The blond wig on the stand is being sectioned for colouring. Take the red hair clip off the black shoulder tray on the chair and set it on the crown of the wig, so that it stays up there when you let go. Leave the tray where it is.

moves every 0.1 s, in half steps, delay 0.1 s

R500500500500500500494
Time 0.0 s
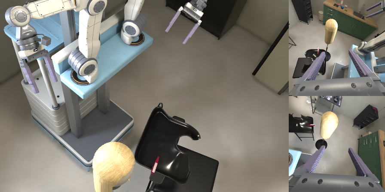C555 R439722405532579447447469421080e474686485 L561719476450562440413466537080e525685543

R506514492504502498500
R516534480510504494494
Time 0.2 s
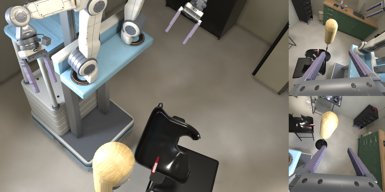C555 R439722405532579447446469421074e474686485 L561720476450562440413466537080e525685543

R530562468518506490500
R544586458524508488494
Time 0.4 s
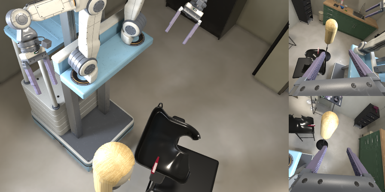C555 R441726403533580450445473421068e473686485 L561720476450562440413466537080e525685543

R558604454528512486500
R570614456530516486494
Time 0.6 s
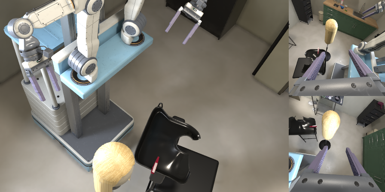C555 R445734400535582455442481421062e470686484 L561720476450562440413466537080e525685543

R580618464530518486500
R590618474528520488494
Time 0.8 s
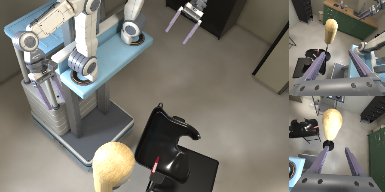C555 R450743396536584460438490422056e467685483 L561720476450562440413466537080e525685543

R596618484526522490500
R602616492524522492496
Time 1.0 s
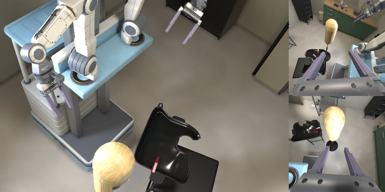C555 R460754394536587466432499426046e465685483 L561720476450562440413466537080e525685543

R604612502522524492500
R606610508520524492500
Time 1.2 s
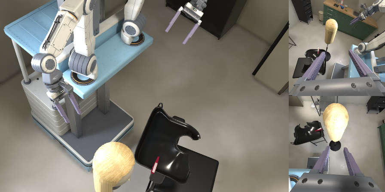C555 R466761394536588468429503430046e464685482 L561720476450562440413466537080e525685543

R608606514518524492500
R610604520516524494500
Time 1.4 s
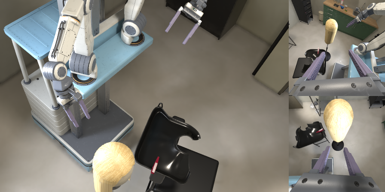C555 R474769395536589470425509435046e462685481 L561720476450562440413466537080e525685543

R612602522516524494500
R612602524514526494500
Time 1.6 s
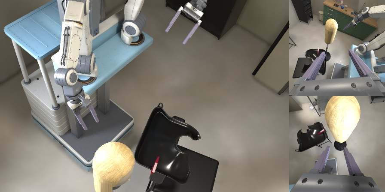C555 R483777396535589472421512440046e461685479 L561720476450562440413466537080e525685543

R614602522514526494500
R614600522512528496500
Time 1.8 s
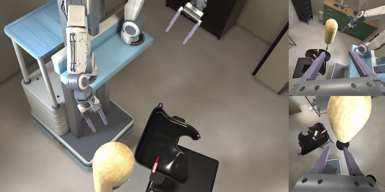C555 R491785398534590473417515446046e461684474 L561720476450562440413466537080e525685543

R614598520510528496500
R616598516508528498500
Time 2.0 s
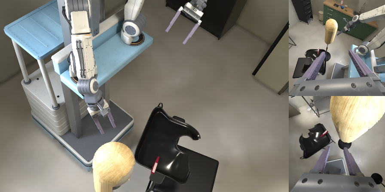C555 R502795400533591473413518455046e463685468 L561720476450562440413466537080e525685543

R614598510506530500500
R614600506504532502500
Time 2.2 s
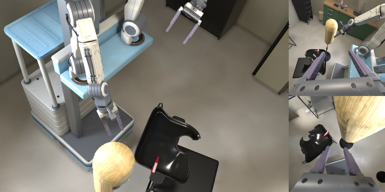C555 R509801401531591473410519460046e468686460 L561720476450562440413466537080e525685543

R614600504500534504500
R614600502498536504500
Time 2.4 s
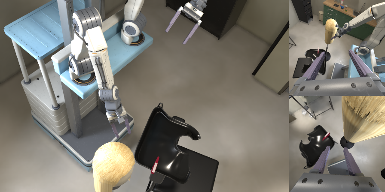C555 R517809401528592471407518468046e477689453 L561720476450562440413466537080e525685543

R612600500496536506500
R610602498496538506500
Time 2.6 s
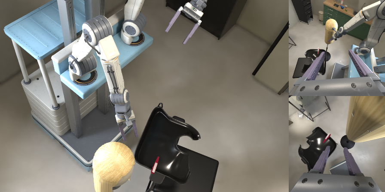C555 R526817401523592468404516477046e487694447 L561720476450562440413466537080e525685543

R604606500494538508500
R602610500492540508500
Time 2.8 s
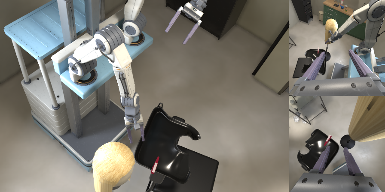C555 R534825401518592464402514487046e498700444 L561720476450562440413466537080e525685543

R598612502492540508500
R594614500490540506500
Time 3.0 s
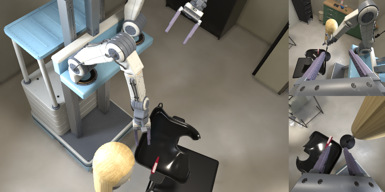C555 R542833401512591461401511497046e509708442 L561720476450562440413466537080e525685543

R588618500490542506500
R584622498488544506500
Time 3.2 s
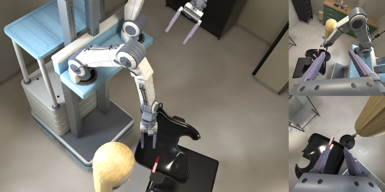C555 R549842401505590457401510508046e519718442 L561720476450562440413466537080e525685543

R574616496488542506500
R562608492490540506500
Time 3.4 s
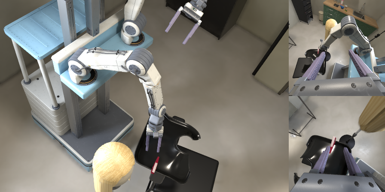C555 R555852400498589454402508519046e527729443 L561720476450562440413466537080e525685543

R546590492492534504500
R532572492494528504500
